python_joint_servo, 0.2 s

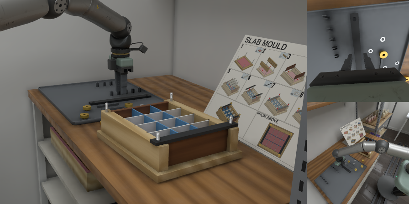R joints -23 72 18 41 -19 68 35, 669 349 47, 0 0 -100, 1 -100 0, 34. Torso joints 585. Base. Camera 128 -878 400, 46 84 -29, 88 -48 2
arm.servo_j([-0.399, 1.256, 0.315, 0.723, -0.323, 1.194, 0.614])
arm.gripper.move(0.034)
torso.move(0.585)
base.move(0.000, 0.000, 0.000)

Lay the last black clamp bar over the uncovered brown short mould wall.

arm.servo_j([-0.401, 1.269, 0.313, 0.720, -0.324, 1.185, 0.613])
